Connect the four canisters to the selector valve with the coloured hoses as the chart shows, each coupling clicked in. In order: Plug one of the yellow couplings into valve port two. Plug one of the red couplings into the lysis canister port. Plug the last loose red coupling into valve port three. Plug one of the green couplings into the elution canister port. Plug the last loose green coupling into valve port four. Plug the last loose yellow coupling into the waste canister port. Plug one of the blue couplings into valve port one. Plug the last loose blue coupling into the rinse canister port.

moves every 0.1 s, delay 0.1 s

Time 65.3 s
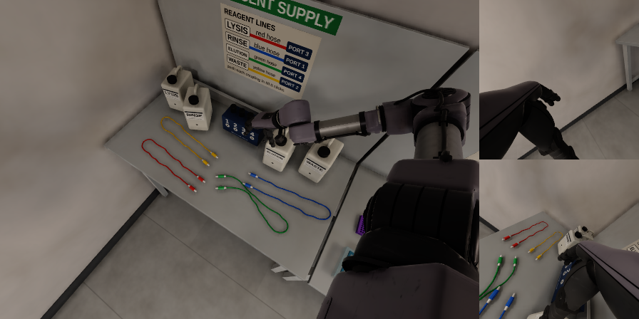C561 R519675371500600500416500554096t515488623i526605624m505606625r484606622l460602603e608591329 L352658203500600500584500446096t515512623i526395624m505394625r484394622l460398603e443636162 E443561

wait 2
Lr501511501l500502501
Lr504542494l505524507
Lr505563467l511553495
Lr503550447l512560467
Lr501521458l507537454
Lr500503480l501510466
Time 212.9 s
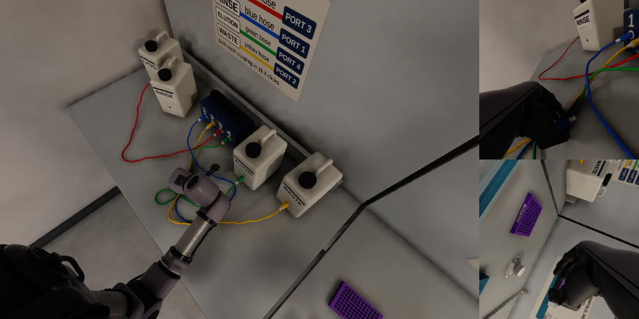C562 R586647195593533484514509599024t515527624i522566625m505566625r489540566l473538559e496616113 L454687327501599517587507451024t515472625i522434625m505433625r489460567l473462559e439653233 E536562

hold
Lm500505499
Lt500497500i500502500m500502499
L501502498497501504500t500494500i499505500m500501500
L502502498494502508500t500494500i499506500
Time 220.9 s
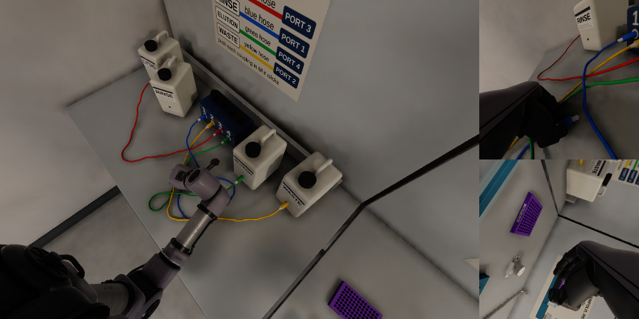C562 R586647195593533484514509599024t515527624i522566625m505566625r489540566l473538559e496616113 L453688331501598517589507455007t514466624i521443625m505444624r489460561l473462555e439654239 E536562

hold
L499499500m500518491r500499497l500499498
L499490501
L497478505t506465484i498521491m500518491r500499498l500499498
L493468515t504472489i499517494m500514493r500499498l500499498
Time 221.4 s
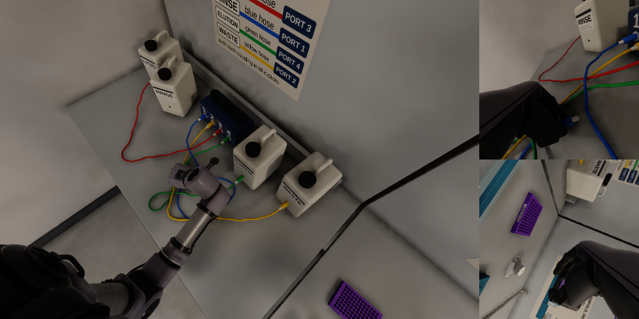C562 R586647195593533484514509599024t515527624i522566625m505566625r489540566l473538559e496616113 L452684332501598517589507455007t514465624i521443626m505443626r488459557l473461552e439654240 E536562

L488465524500499500500r500499499
L482471532500498500500i499518493m500515492r500498499l500499499
L478479537500497499500t505469487i498519492m500516492
L475487539500496499500
L474492540499496499500
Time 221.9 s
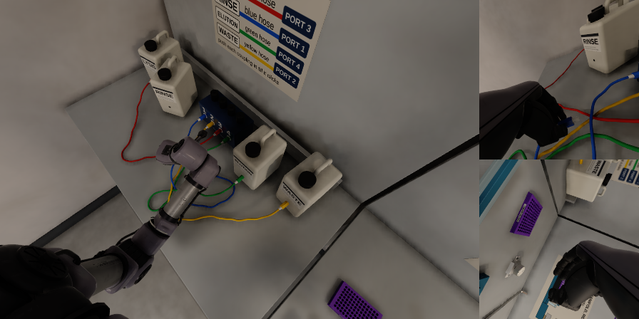C562 R586647195593533484514509599024t515527624i522566625m505566625r489540566l473538559e496616113 L442670349501598518591506459008t513466624i521444626m505444626r488457556l472460551e427651263 E536562

L474497540499497499500t506465484i498520491m500518491
L473500540500497499500t506462481i498522490m500519489
L472503539500496499500t507460479i498523489m500520488
L472506539501496499500
L473508540501497499500t507460480
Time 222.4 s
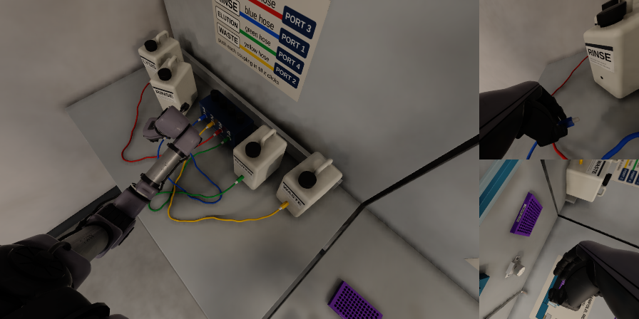C562 R586647195593533484514509599024t515527624i522566625m505566625r489540566l473538559e496616113 L427671371502599517594504466007t513466624i521444626m505444626r488457556l472460551e416641281 E536562

L475510538500497499500
L480511533500497499500
L487510527501498500500
L494508517
L500505508501500500500
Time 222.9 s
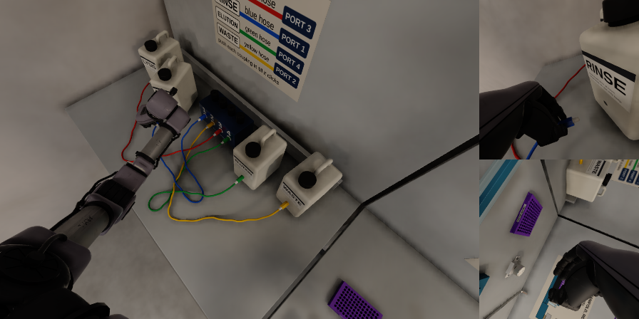C562 R586647195593533484514509599024t515527624i522566625m505566625r489540566l473538559e496616113 L417676388503599516595502470007t513466624i521444626m505444626r488457556l472460551e419635293 E536562

L501503503t506463482i498522491m500519490
Lt505470487i499518493m500515492
hold
Lm500516492
Lt505469487
hold
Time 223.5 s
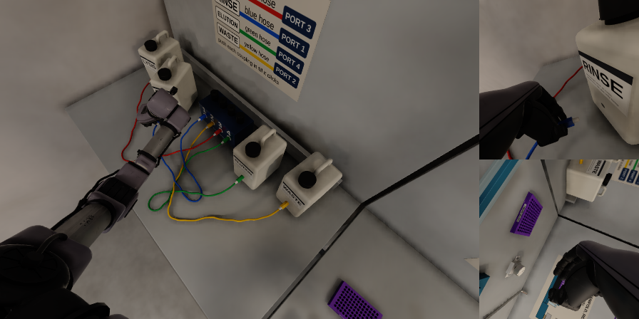C562 R586647195593533484514509599024t515527624i522566625m505566625r489540566l473538559e496616113 L417677389503598517595502470007t513466624i521444627m505444626r488457556l472460551e420635293 E536562

L502500505499498498500
L505500514498495495500
L508499521498494494500
L508499522498495495500t505467486i498519492m500517491
L507499518498497497500t506464484i498521491m500518490
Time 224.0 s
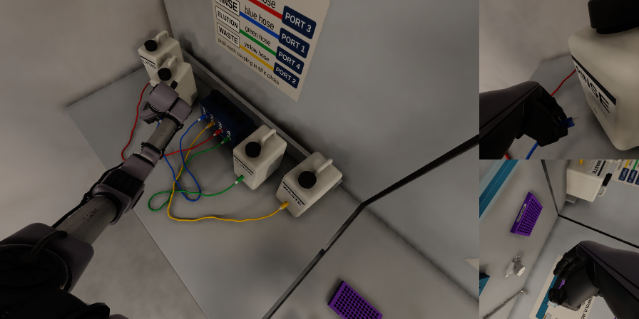C562 R586647195593533484514509599024t515527624i522566625m505566625r489540566l473538559e496616113 L420677395509599515597495477008t513467625i521444626m505444626r488457556l472460551e428629302 E536562

L505499512t507460480i498523489m500520488
L503500507t506461481i498522490m500519489
L502500505t506465484i498521491m500518490
L502499505501500500500t505469487i499518492m500516492
L502499505
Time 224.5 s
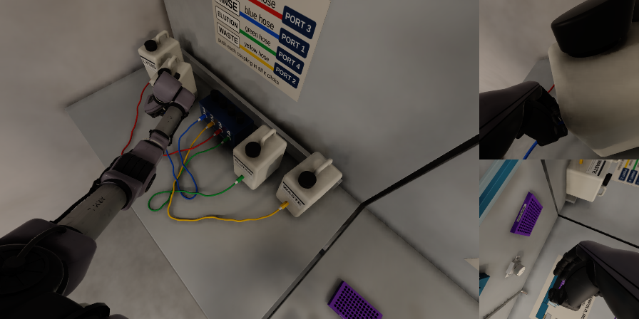C562 R586647195593533484514509599024t515527624i522566625m505566625r489540566l473538559e496616113 L422677400510599513597493479007t513466625i521444626m505444626r488457556l472460551e434625307 E536562

L502499505t506465484i498520491m500518490
Lt507462482i498522490m500520489
Lt508459479i498524489m500522487
hold
hold
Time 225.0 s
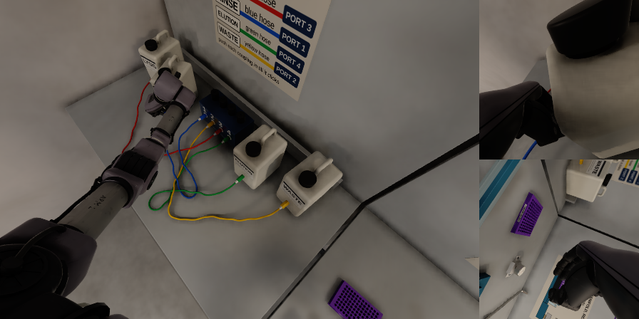C562 R586647195593533484514509599024t515527624i522566625m505566625r489540566l473538559e496616113 L422677401510599513598493479007t512466624i521445626m505444626r488457556l472460551e435624307 E536562

L501498500t508459479
L500498496
L499499496
L499500498t507465484i498520491m500518490
L500499501t506468487i499518492m500517491
